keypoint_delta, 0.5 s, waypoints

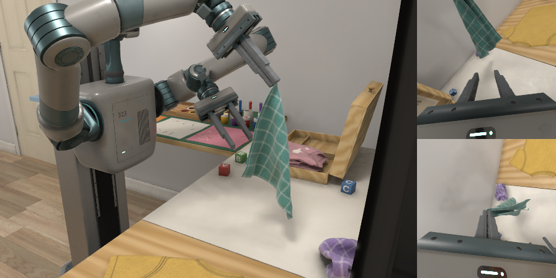R 142 150 818, 60 71 -36, -61 70 37, 1. L 88 352 984, 47 57 -67, -88 34 -33, 46. Base. Camera 549, 0 33 94, 100 1 0

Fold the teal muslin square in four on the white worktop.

R500500500497503501502497498 L451516456531438470527464511
